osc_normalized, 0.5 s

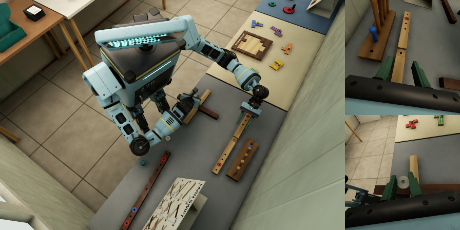R 230 187 113, -34 74 -58, 91 41 0, 27. L 546 261 88, 19 -75 -64, -97 -24 0, 46. Base. Camera 764 -405 1240, -40 31 -86, 66 75 -4

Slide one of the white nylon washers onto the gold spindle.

[0.124, 0.045, -0.087, 0.000, 0.000, 0.000, 0.59, 0.000, 0.000, 0.000, 0.000, 0.000, 0.000, 0.17, 0.000, 0.000, 0.000]
